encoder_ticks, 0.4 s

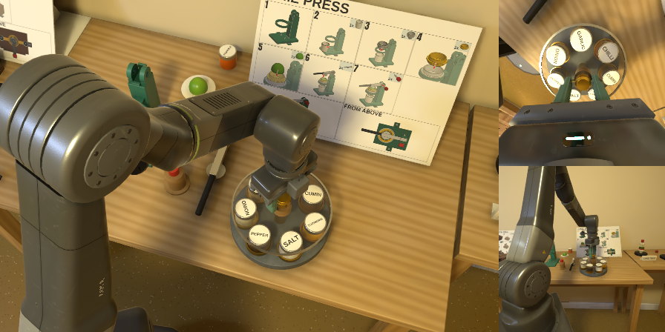R joints -38 33 93 0 54 -78, 457 227 113, 0 -1 -100, 90 43 0, 38. Torso joints 481. Base. Camera 296 -161 957, 12 48 -87, 97 -26 0
1615,2421,3109,2046,2664,1166,38,481,0,0,2048

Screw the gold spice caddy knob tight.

1614,2421,3110,2043,2662,538,38,481,0,0,2048
